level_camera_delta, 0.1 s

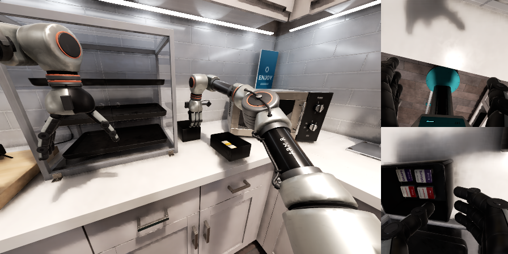R 12 223 720, -11 96 25, 37 27 -89, 29, tips 0 -24 145, 23 22 146, 0 22 146, -23 22 146. L -296 158 320, 0 100 0, 84 0 55, 126, tips 0 76 145, 23 -74 147, 0 -74 147, -23 -74 147. Base. Camera 346, 0 33 94, 100 0 0

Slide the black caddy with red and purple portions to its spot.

R498500504501501500501t500500500i500500500m500500500r500500500 L500500500 B500500500
